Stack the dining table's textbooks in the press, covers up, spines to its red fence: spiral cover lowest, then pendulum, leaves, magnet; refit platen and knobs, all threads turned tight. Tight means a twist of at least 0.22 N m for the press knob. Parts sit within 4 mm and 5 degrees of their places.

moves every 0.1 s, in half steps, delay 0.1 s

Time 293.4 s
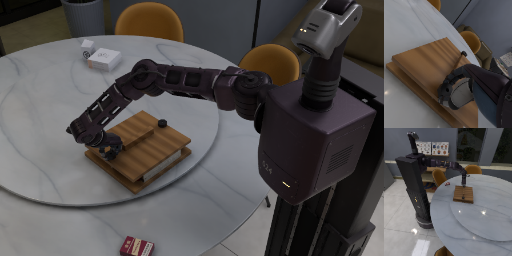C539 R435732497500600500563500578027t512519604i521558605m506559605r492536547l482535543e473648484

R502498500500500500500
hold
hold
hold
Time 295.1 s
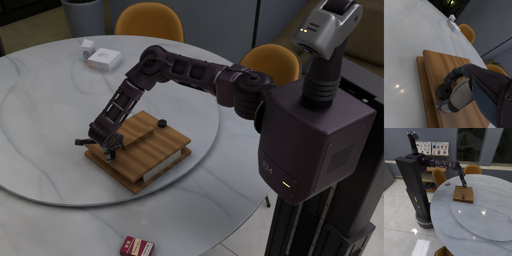C539 R435732498501600500492500600047t512509604i520568605m506568605r492534551l482534546e479642493

R500498500500388502500
R500500498498386500500r500500502l500500501
R502498498500386500500l500500501
R502498500500386500500r500500502
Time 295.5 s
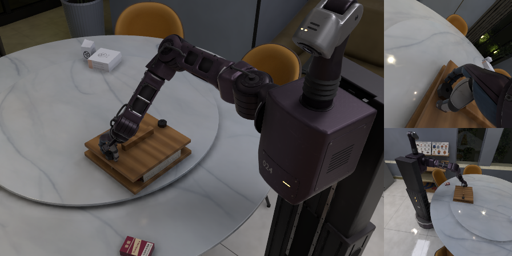C539 R434732497500600500422500563044t512511604i520567605m505568605r492534554l482534548e491640506

R502498502500390500500
R502498502498412500500l501500501
R502498502498440500500
R498498500500456500500
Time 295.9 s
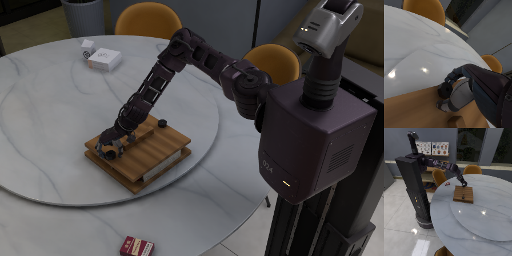C539 R435732497500600500400500494044t512511604i520567605m505568605r492534555l482534550e499637511

R498498500500458500500l500499500
R500498500500458500500
R500498500500456500500
R500498498500456500500
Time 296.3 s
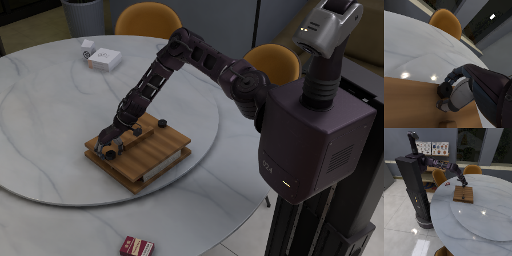C539 R435732498500600501405500468044t512511604i520567605m505568605r492534555l482533550e498637511

R500500498500470500500
R500498498500488500500
R500498498500498500500
hold
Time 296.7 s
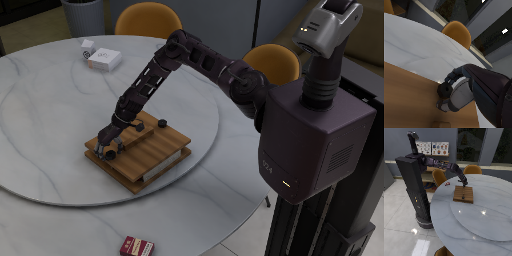C539 R435732498500600501413500451044t512511604i520567605m505568605r492534555l482533550e497637510

hold
R500498496t500510500i500490500m500490500
Rt500512500i500488500m500488500
Rt500511500i500489500m500489500
